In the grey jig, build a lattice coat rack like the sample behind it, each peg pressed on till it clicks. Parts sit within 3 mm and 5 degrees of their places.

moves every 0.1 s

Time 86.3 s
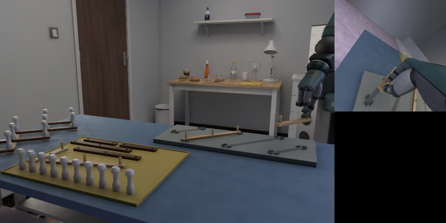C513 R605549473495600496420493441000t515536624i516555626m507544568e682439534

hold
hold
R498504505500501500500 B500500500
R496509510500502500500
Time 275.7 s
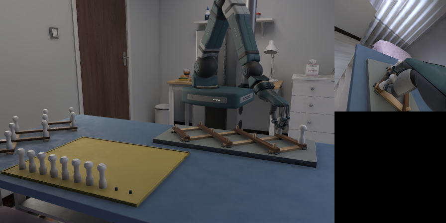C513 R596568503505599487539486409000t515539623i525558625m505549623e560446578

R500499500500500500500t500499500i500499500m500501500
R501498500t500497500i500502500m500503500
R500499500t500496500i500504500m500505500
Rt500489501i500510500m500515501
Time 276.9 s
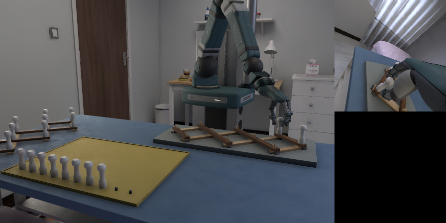C513 R596563503505599487539486409033t515523624i524571626m506571625e558444583

R492467484499503500500
R484477469499506499500
R477489458498508499500
R471497452498509499500
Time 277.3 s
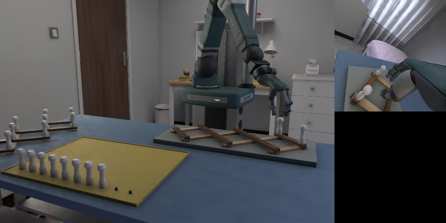C513 R590553492505599485532485406033t515523624i524571626m506571625e555443584

R468500453498509500500
R465500455497509500500
R463500456497509500500
R461501457497509500500
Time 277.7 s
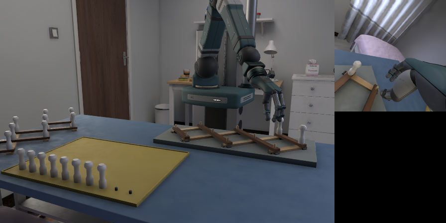C513 R577553472504598482519482404033t515523624i524571626m506571625e552447573

R459501459497509500500
R457500461497509500500
R455500463498509500500
R454501465498508500500
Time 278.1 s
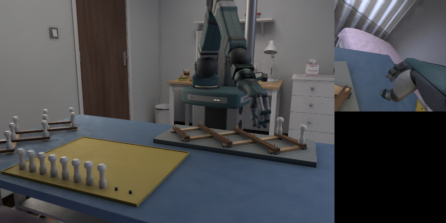C513 R560553456502598479507479402033t515523624i524571626m506571625e548453564

R453501466497508500500
R452500468497508500500
R451500471498508500500
R450500473498508501500
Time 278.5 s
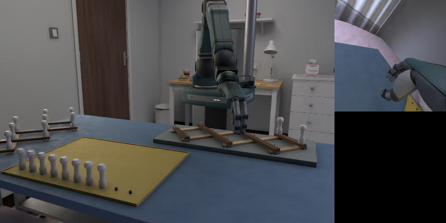C513 R541553442499597477495477403033t515523624i524571626m506571625e542460556

R449500474497507501500
R449500475497507501500
R447500477498508500500
R447500480498508500500
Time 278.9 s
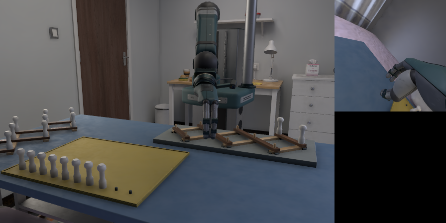C513 R519553431496597474485474405033t515523624i524571626m506571625e534467549

R446500481497507501500
R446500483497507501500
R445500485498507501500
R444500487498507501500
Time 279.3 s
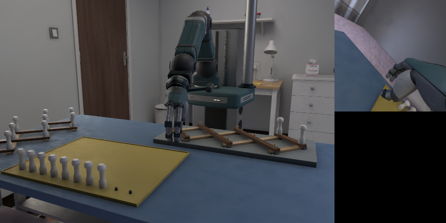C513 R497553424493596472475471408033t515523624i524571626m506571625e525477545

R445500488498507501500
R445500490498507501500
R444501492498507501500
R445503494498507501500
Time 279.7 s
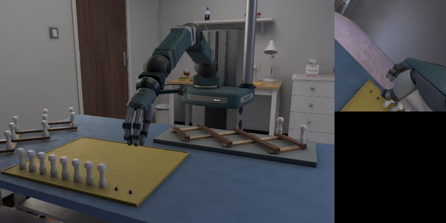C513 R474553419489595471466469411033t515523624i524571626m506571625e516489541

R448505495498506501500
R458509496498505501500
R468513498499504501500
R482513500
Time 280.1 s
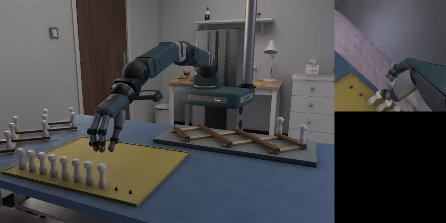C513 R456557417486595471460467414033t515523624i524571626m506571625e509506539

R493511500499501500500
R499506500
hold
R499500500
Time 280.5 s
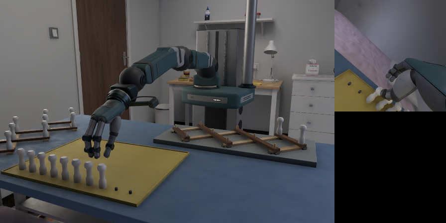C513 R454560417486594470459467415033t515523624i524571626m506571625e508509538

hold
hold
R500507500
R500516500501500500500
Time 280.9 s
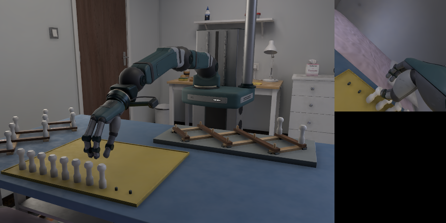C513 R454561417486594470459467415033t515523624i524571626m506571625e508509538

R500522501
R500523502
R501520502
R501517502
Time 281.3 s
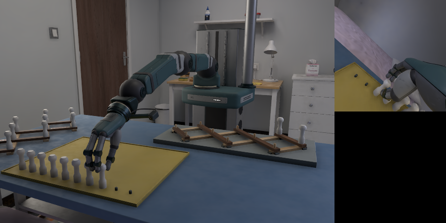C513 R454570418486595471459468415033t515523624i524571626m506571625e507514538

R501513501
R500508501
R500504500
R500501500
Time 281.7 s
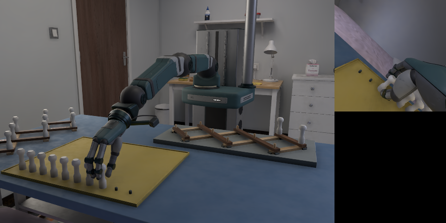C513 R454574418486595471459468415033t515523624i524571626m506571625e507515538

hold
Rt500505500i500494500m500495500
hold
Ri500494500m500495500
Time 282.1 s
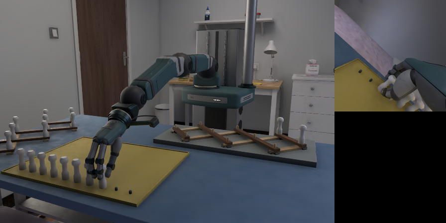C513 R454574418486595471459468415024t515527624i524566626m506566625e507515538

Rt500504500i500494500m500495500
Rt500504500i500494500m500495500
Rt500504500i500494500m500495500
Rt500504500i500494500m500495500
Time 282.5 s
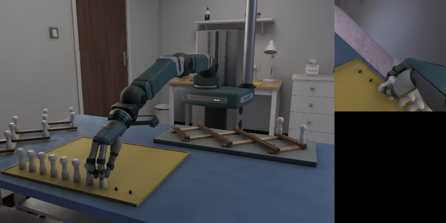C513 R454574418486595471459468415013t515532624i524559626m506560626e507515538

Rt500504500i500494500m500495500
Rt500504500i500493500m500495500
Rt500502500i500494499m500494500
Rt500499500i499498499m500494500
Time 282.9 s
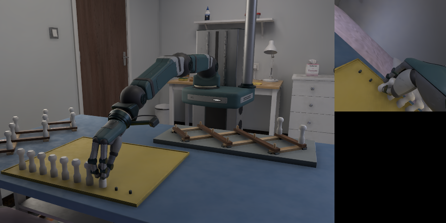C513 R454574418486595471459468415006t515532625i524553626m506555626e507515538

Rt501506499i499497499m500499499
Rt501512497i499496499m500498498
Rt501513496m500498497
R500499500i499495498m500496497
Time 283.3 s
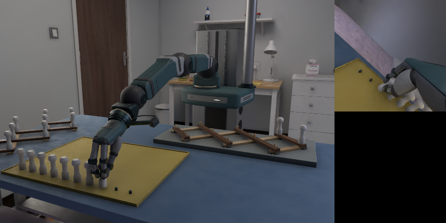C513 R455574418486595471459468415005t515534625i524552626m507555625e507515538

R500494500
R500488500t502512496i498495498m499495498
R500482500t502513496i498495498
R500478500t502510497i499496498
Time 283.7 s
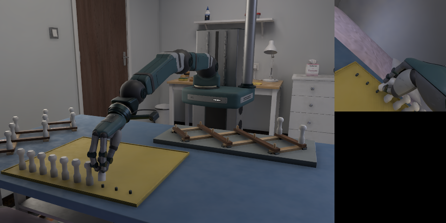C513 R454568418486595471459467415004t515535624i524552626m506555625e508512538

R501470500
R505464501m500496498
R518462505501498499500i499496499
R531465510503497499500
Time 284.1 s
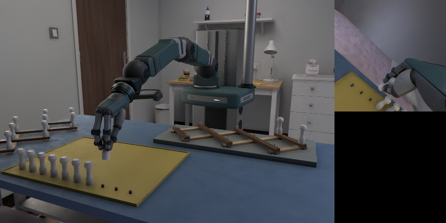C513 R459554420487595471461468414004t515535624i525552626m506555625e509500540

R543474515504495499500
R549485518504495498500t501511496i498495498m500494497
R552494521504494498500t501513496i498494498
R553498522504494498500
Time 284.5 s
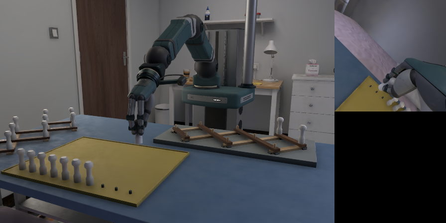C513 R480548428491596475467473409004t515535624i524552626m507555625e518478546

R553500524505494498500
R552500525505494498500
R550500527505494499500
R549500528505494499500
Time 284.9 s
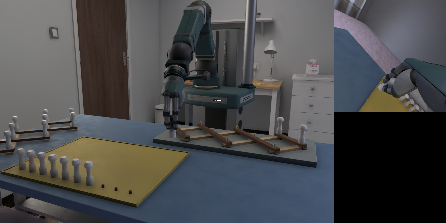C513 R501548439494598480475479405004t515535624i524552626m507555625e527465553

R546500528505494499500
R541501526505495499500
R534500523504496499500
R528500519503496499500
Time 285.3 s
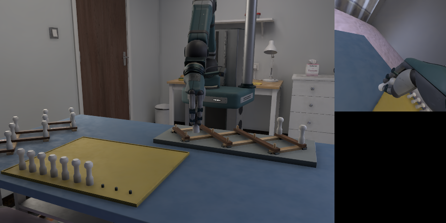C513 R516548450497599485482485403004t515535624i524552626m507555625e533456561

R520500514502497499500
R514501510502498499500
R507500505
hold
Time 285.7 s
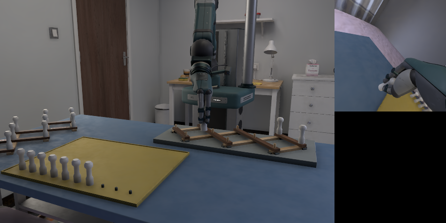C513 R521548454498599487484487402004t515535624i524552626m507555625e536454564

hold
hold
B500500504
B500500517
R501500500 B500500536
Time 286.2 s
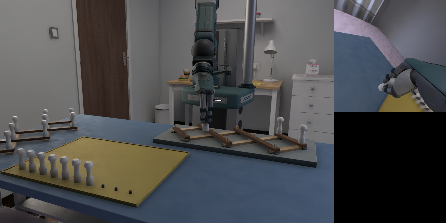C513 R524548453498599487485487402004t515535624i524552626m507555625e537454563

R502500500 B500500553
B500500563
R500500500 B500500565
B500500560
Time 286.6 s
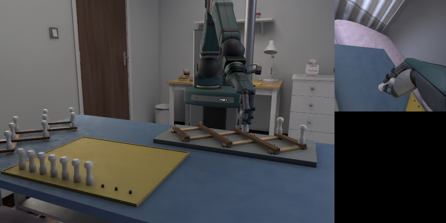C513 R555548451501599487502487401004t515535624i524552626m507555625e548454561

B500500548
B500500531
R499500500 B500500513
R498500500
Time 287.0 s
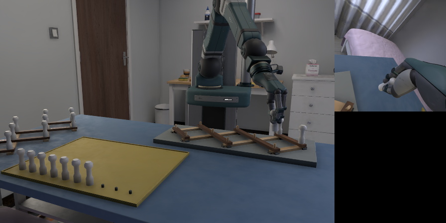C513 R572548452502599487512487402004t515535624i524552626m507555625e555454561

hold
hold
hold
R503500507500499500500
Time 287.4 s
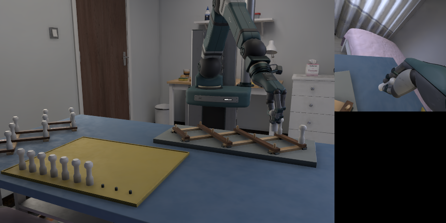C513 R572548452502599487512487402004t515535624i524552626m507555625e554454561

R507501515500498500500
R511503522500497500500
R513507526500497500500
R513513526500497500500
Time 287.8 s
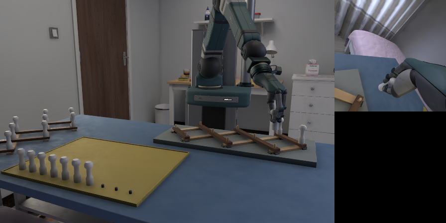C513 R575550460502599487515487402004t515535624i524552626m507555625e555451566

R511519523501497500500
R507521515
R504520507
R502516503
